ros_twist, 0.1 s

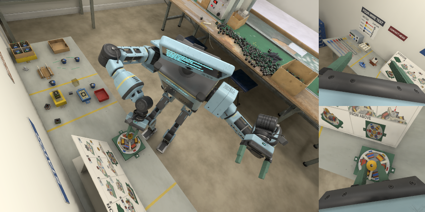R 532 -18 109, 45 11 -89, 25 -97 1, 28. L 426 478 388, 93 17 -32, 25 -94 22, 110. Base. Camera 878 191 968, -57 -20 -79, -59 77 23

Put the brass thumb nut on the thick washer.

right_twist: {linear: {x: -0.001, y: 0.005, z: -0.031}, angular: {x: 0.04, y: 0.01, z: 0.00}}
right_gripper: {position: 0.000}
left_twist: {linear: {x: 0.000, y: 0.000, z: 0.000}, angular: {x: 0.00, y: 0.00, z: 0.00}}
left_gripper: {position: 0.110}
cmd_vel: {linear: {x: 0.000, y: 0.000}, angular: {z: 0.00}}
